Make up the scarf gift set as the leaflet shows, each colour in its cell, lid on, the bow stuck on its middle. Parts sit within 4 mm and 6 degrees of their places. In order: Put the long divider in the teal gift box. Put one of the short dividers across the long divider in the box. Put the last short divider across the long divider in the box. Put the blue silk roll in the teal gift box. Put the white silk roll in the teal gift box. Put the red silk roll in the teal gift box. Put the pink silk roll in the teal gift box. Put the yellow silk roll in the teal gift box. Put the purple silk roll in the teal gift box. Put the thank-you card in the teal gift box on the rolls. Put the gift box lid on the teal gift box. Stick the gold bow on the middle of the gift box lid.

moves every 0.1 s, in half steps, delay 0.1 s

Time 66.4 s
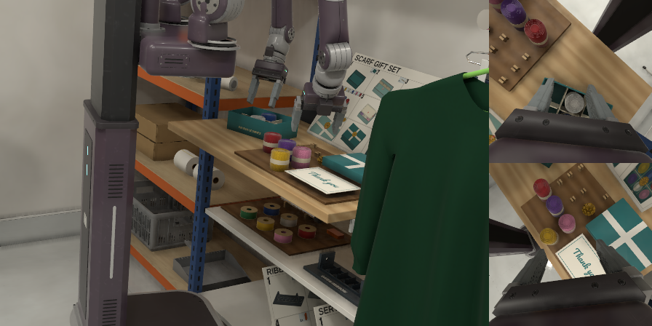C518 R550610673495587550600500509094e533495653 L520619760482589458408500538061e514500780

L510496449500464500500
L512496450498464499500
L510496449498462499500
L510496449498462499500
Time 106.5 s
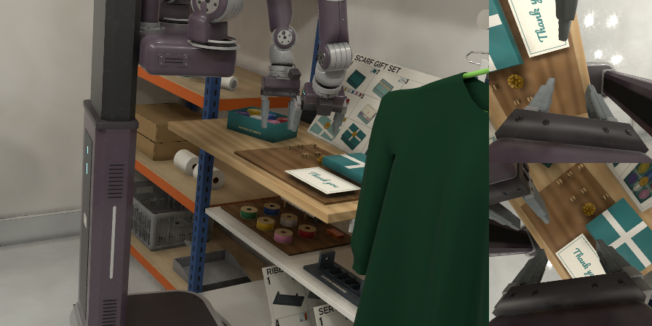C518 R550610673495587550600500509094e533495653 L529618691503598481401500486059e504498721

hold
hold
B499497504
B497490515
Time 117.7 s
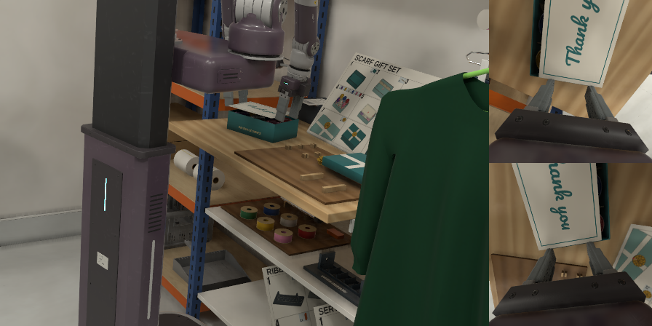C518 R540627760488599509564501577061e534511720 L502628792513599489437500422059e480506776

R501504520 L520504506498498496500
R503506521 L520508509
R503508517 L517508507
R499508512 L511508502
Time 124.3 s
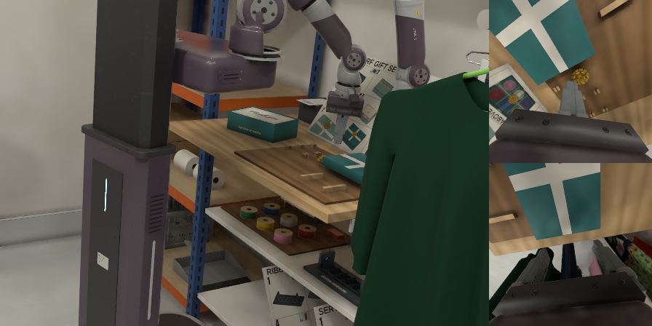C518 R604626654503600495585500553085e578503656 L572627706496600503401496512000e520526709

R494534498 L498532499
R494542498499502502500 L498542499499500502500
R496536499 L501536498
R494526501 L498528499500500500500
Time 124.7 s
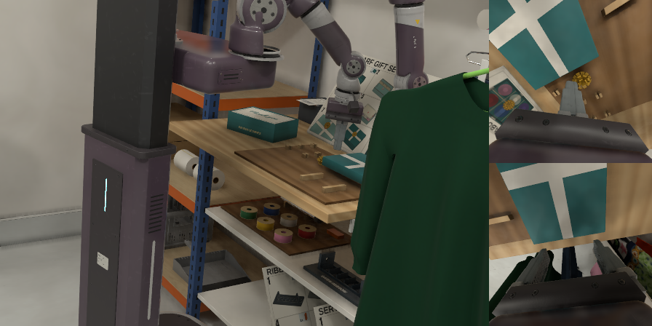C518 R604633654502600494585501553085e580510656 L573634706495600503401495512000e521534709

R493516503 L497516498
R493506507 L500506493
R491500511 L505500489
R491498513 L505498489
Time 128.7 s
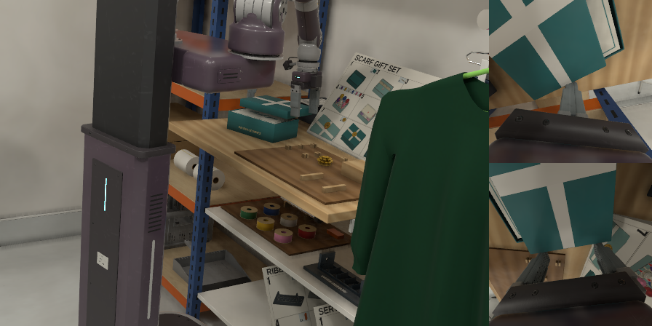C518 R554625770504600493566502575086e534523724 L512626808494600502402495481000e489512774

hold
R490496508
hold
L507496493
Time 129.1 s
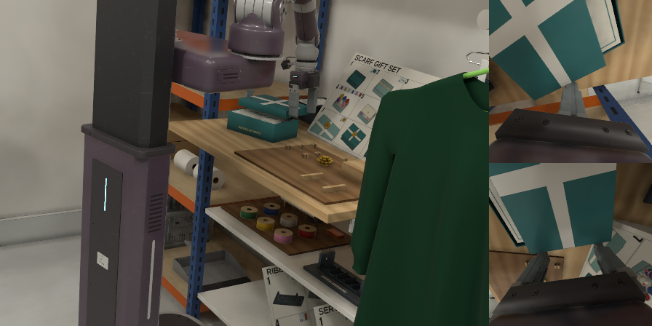C518 R554625771505600494565501576086e533524724 L512626809494600502402494481000e488512774

hold
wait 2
R483494496501496503500 L498498482497498498500
R474492485499496502500 L486498471495498497500
R465490477497494501500 L477498463492498497500
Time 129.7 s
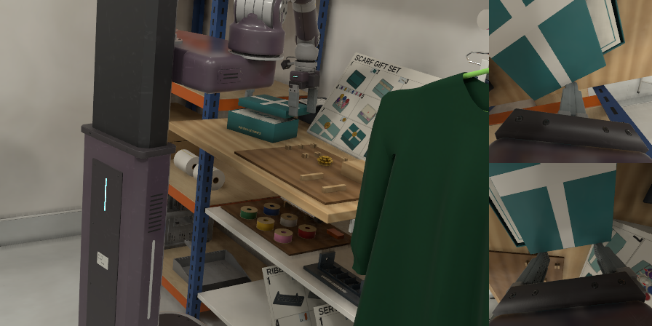C518 R552625770505600493565502576086e532522724 L510626807494600501402495481000e487511774

R463488473497494501500 L472498459492496497500
R467490478496496502500 L477498463494496498500
R473492482496496502500 L482498469494498498500
R481494489 L490498479
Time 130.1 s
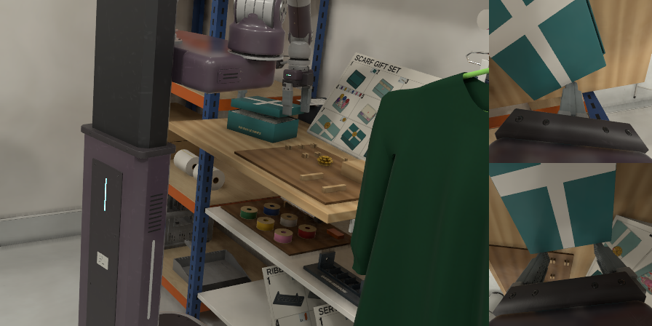C518 R547623765505599489564505577086e529517723 L504626801495600497402494479000e485509774

R484496494 L496498485
R489504498 L501504488
R491510499 L502510489
R493508496 L506506487
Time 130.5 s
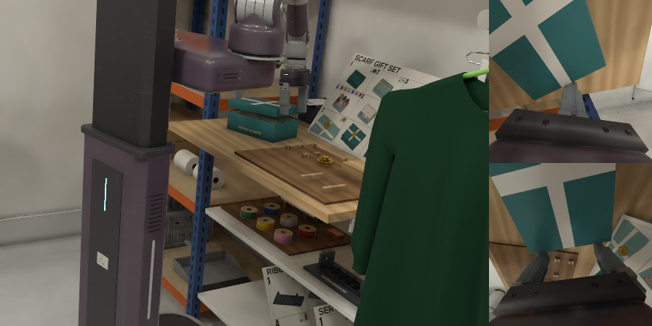C518 R546624763505599489563505577086e529517723 L502627799495600496402494479000e485509774

R494500494502498501500 L506500484
R496496492 L507496483
R494498494 L506498484
R493500496504498501500 L504500486501500496500
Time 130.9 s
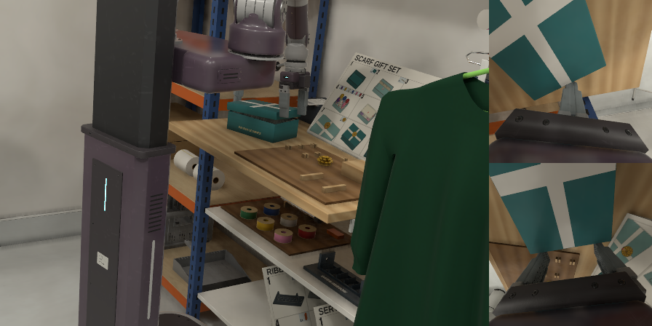C518 R546625762506599488563505577086e529517723 L503628798495600496402494479000e485509774

R493502496506498499500 L503502488502500494500
R492502497507498497500 L503500488503498495500
R492504497508498498500 L505500489505500496500
R495506497 L507498490506500499500
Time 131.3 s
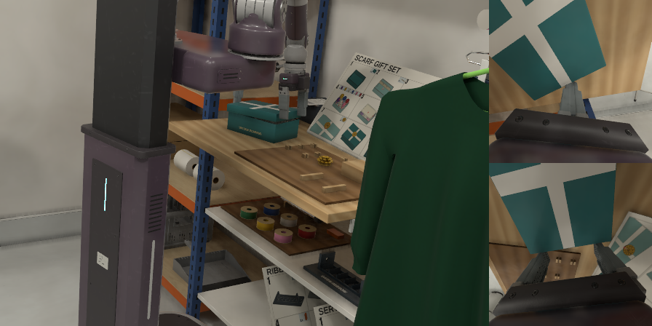C518 R546626760508599491563502577086e528515722 L502629797497600498402497478000e485508773

R499506497505496503500 L509498489504500501500
R501506498506496506500 L509498489503500502500
R498506499 L509498489
R497506501504498505500 L508498491502500501500
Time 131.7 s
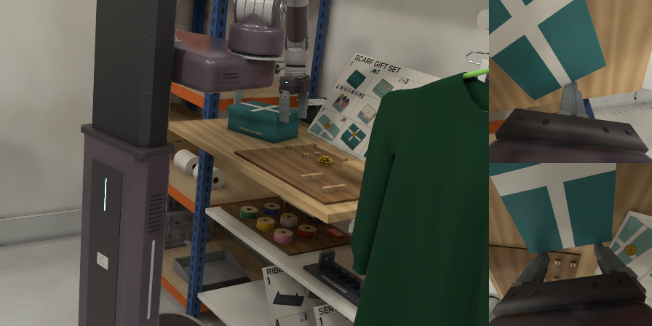C518 R546628760506600495563500578086e530516722 L503629796496600502402496479000e487508772

R497508501 L507500493502500501500
hold
hold
hold
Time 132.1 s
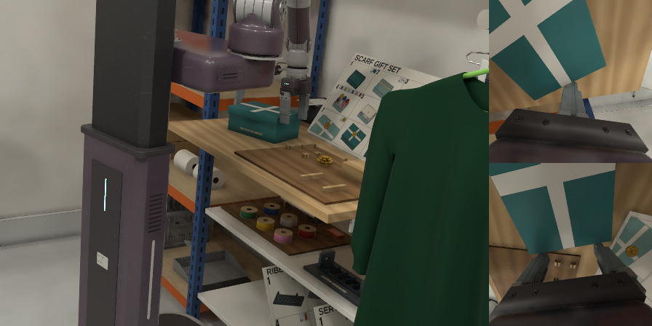C518 R546629760505600496563500578085e531516722 L503630796494600503402495478000e487509771

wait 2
R496492499 L507488493
R496482499502498501500 L507476493501500498500
R496482495511498502500 L508466488507500500500
R495488489515498503500 L505468482514500500500
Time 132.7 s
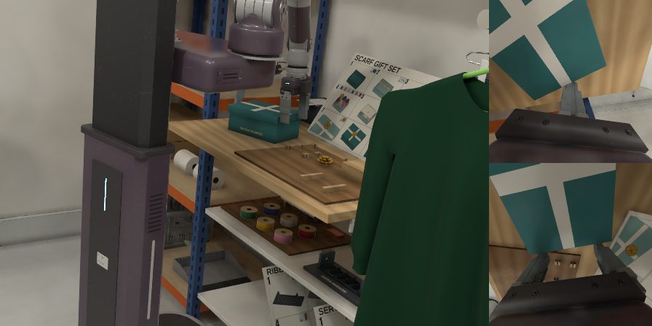C518 R547627759505600497563499578085e531513721 L503627796494600503403495478000e487505769

R496498492512498503500 L507484483
R496506499 L507500490504500498500
R494508508 L504506501
R494502516 L504502508
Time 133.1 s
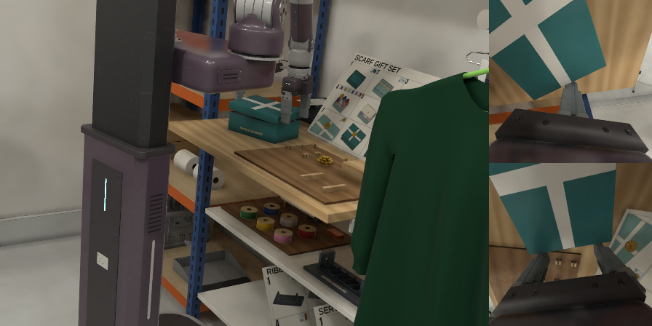C518 R547628758504600503563495577085e532513720 L504625794493599510403496478000e488504767

R493496514 L504500508
R492496512 L505498503
R494500508501498503500 L504500501498500499500
R494502508498496503500 L507502500496500502500
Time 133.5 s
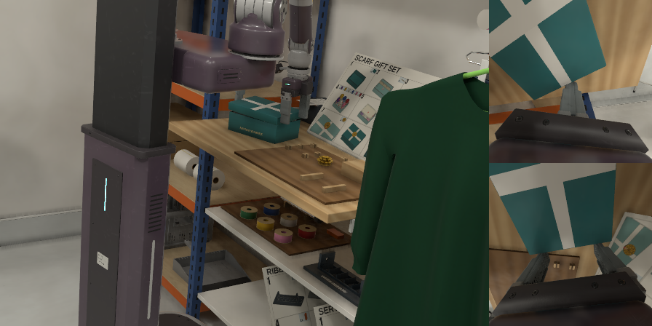C518 R547628760504600502563496577085e531514720 L503626796493599509403496478000e487505768

R496502509497496505500 L507504500493500503500
R496502509495498504500 L507504500493500500500
R493500507497498501500 L503506499
R490498508498498499500 L501506498496500495500
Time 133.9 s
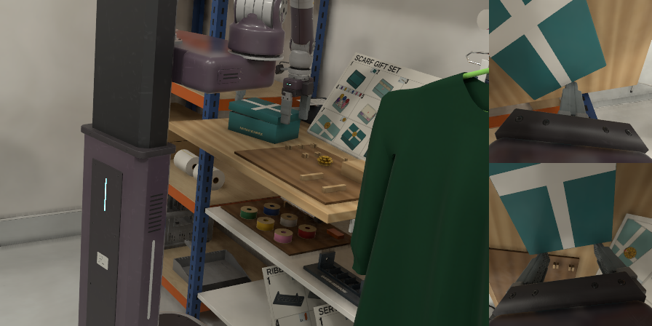C518 R547629761501600498563500578085e532516721 L504627797491599505403492478000e488507770

R488500507499498497500 L499506497496500495500
R488500507498498496500 L499506497496500495500
R489502505 L502508497
L502508497498500496500
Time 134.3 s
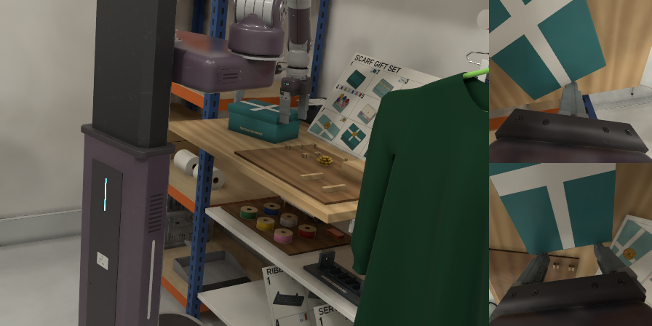C518 R546629761504600496563500578085e530517722 L503629798493600503403494478000e487508772

R492502504500498500500
hold
hold
hold
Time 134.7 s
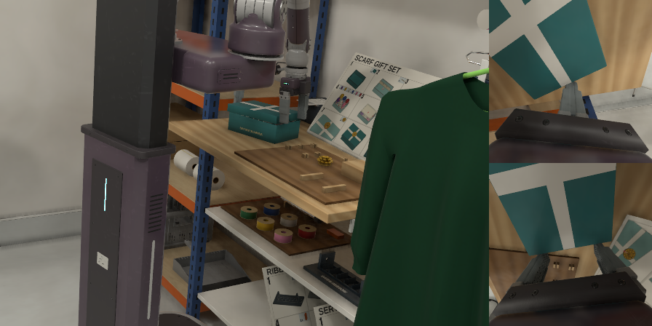C518 R546629762505600496563500578085e530517722 L503629798494600503403495478000e487509772

hold
R491492503 L503490495
R492480504 L507480497499502497500
R499472512502500501500 L514474504
R508474520 L522476515498502499500
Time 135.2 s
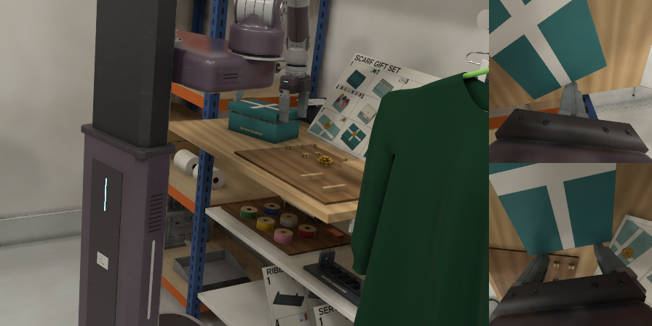C518 R546626762505600496563500577085e530515722 L503627799495600502402495479000e486507772

R516484530501500503500 L530486523498502499500
R521494536 L536494529498502499500
R521498536 L535498531
R518498531502500501500 L531498526499502497500
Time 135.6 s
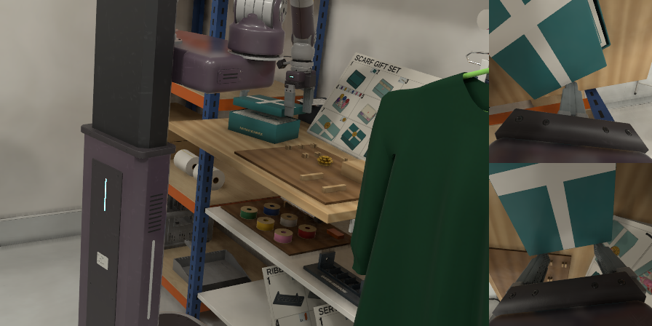C518 R551624769504600495564501577085e532520723 L509625806494600501402494480000e487510773

R510498521 L523498516
R503496514 L517496507
R497496508
hold
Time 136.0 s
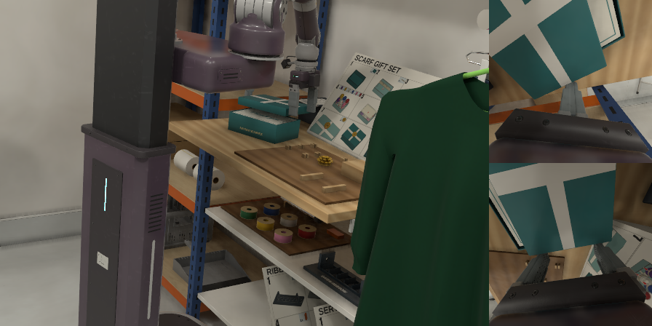C518 R554625771504600495565501576085e533523724 L511625809494600501402494481000e488512774

R495496504
hold
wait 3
R487496491500496500500 L496498481
R477496480 L486500467497498498500
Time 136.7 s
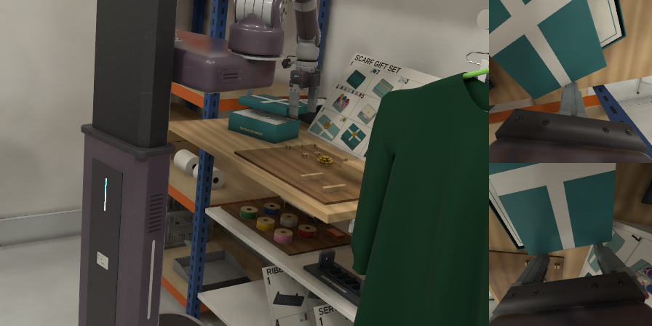C518 R553625771505600494565501576085e533522724 L511625808494600502402495481000e488512774

R470494470499494502500 L479500457
R467494466497494501500 L475500452495496497500
R472496469 L479500457
R477498477500496500500 L485500466497496498500
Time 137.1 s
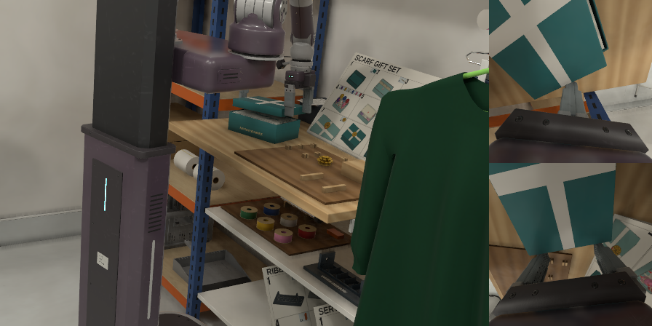C518 R548624763506600493563502578085e531517722 L505626800496600500402496478000e486508773

R483498486500496500500 L491500474
R487498491 L495500482
R491504496 L501504488
R493508500 L503510492
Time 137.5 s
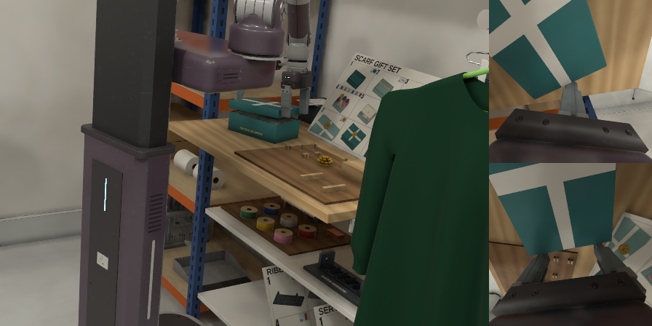C518 R547625761506599492562502578085e530515722 L503627797496600499403496478000e486507772

R495508497 L505508489
R496502492 L506500484
R495498489 L505496482
R494498491 L504496483
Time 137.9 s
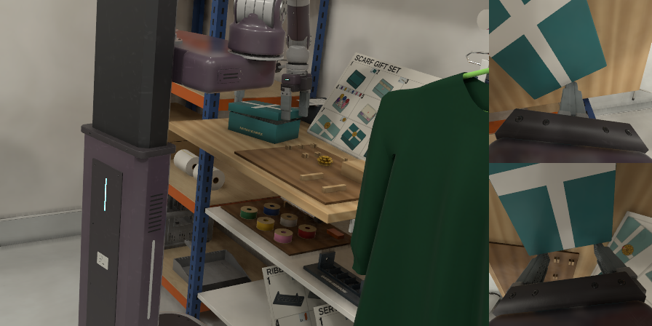C518 R547626760506599492562502578085e530515722 L503628795496600499403495477000e486508772

R494500494503498499500 L504500486501500496500
R495502497506498499500 L505502489503500495500
R492502497507498497500 L504502491506500494500
R493504496508498498500 L505500489505500496500
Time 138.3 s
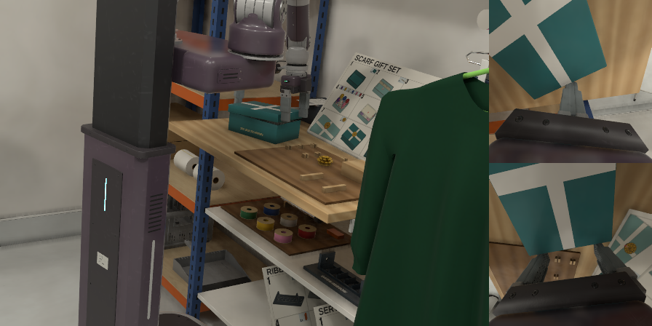C518 R547627759508600495562499578085e529514721 L503629795498600501403498477000e486508771

R495506497 L505498489504500498500
R498506499505498503500 L507496490504500501500
R501506498504498505500 L508498491503500502500
R501506498504498505500 L511498491502500504500
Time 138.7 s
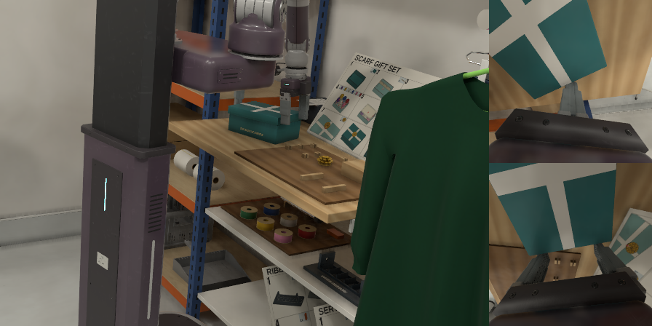C518 R547629758507600498562497578085e530514721 L504629794496600505403498477000e487507770

R498508499504498505500 L508500491
R497508501 L507500493
R496508499
hold
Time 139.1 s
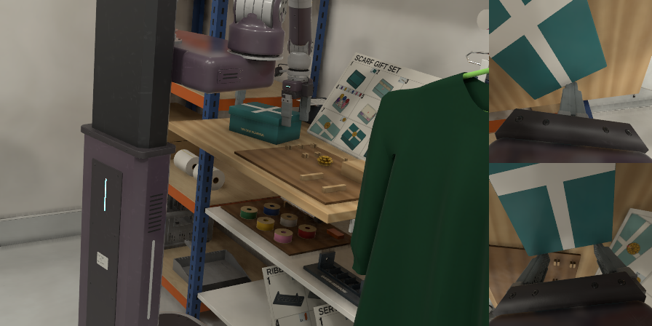C518 R548630758505600500562497578085e532515721 L504630793495600505403497477000e488508769

L506500494
hold
L506498494501500498500
hold
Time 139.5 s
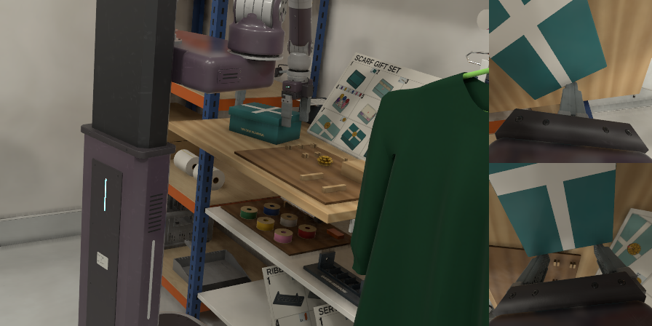C518 R548630758505600499562497578085e532515721 L504630793495600505403496477000e488508769

L506496494
hold
R496500499 L506494494
R496492499 L506486494
R496482499502498501500 L504476493501502498500
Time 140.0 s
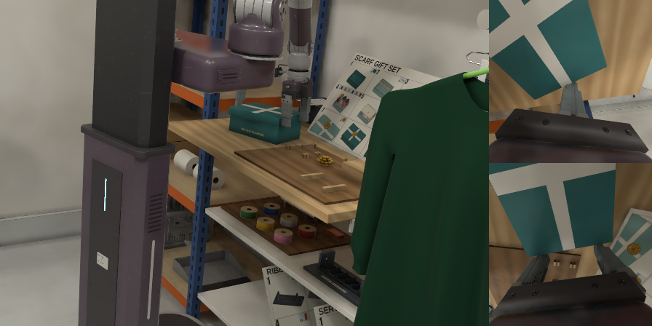C518 R548629758505600499562497578085e531515720 L504629793495600506403496477000e488507769

R496480495511498502500e498490496 L505468489507502500500e506470484
R497488491515498503500 L505468482514500500500
R498500492512498503500 L506484484
R497508498506498502500 L507502490506500499500
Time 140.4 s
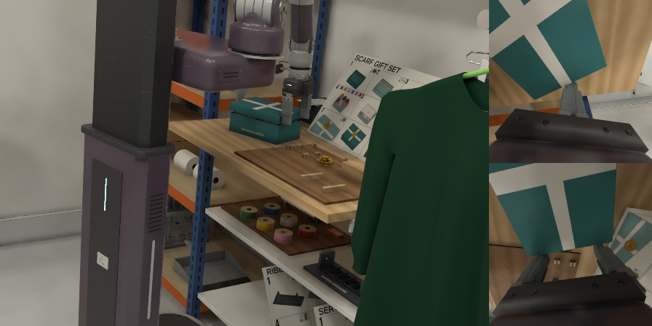C518 R548627756505600506562493578085e532511718 L504624792494599512403497477000e489503765

R494506508 L504506501
R494500516 L504502508
R493498514 L503498507
R495498511 L504498505
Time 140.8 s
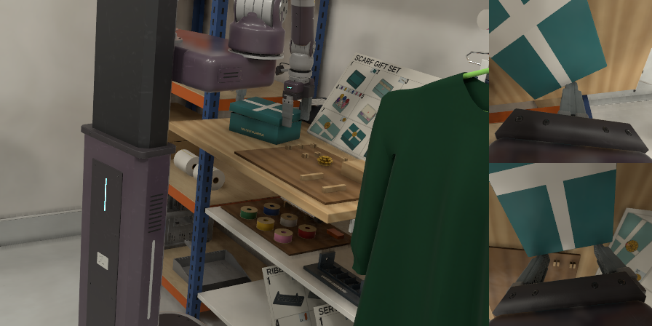C518 R548629758504600506562492578085e532513719 L504626793494599513403497477000e489504766

R497500508499498502500 L506500502497500501500
R496500507497498505500 L506502499494500501500
R496502507495498504500 L504504501493500503500
R496500507496498502500 L504504501493500500500
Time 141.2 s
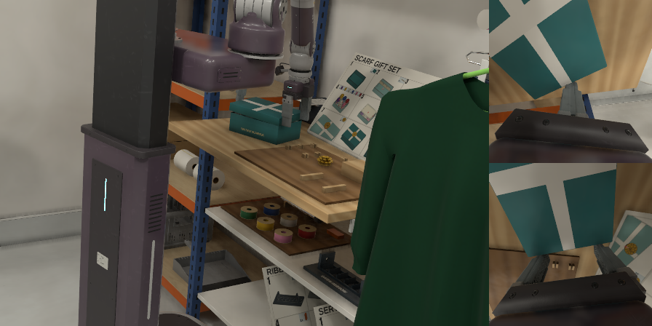C518 R548629759502600504562495578085e533515720 L504626794492599511403495477000e489505767

R494500506497498501500 L503506499
R491498506498498499500 L501506498496500495500
R489498505497498498500 L498506499496500495500
R491500506497498498500 L498506499496500495500
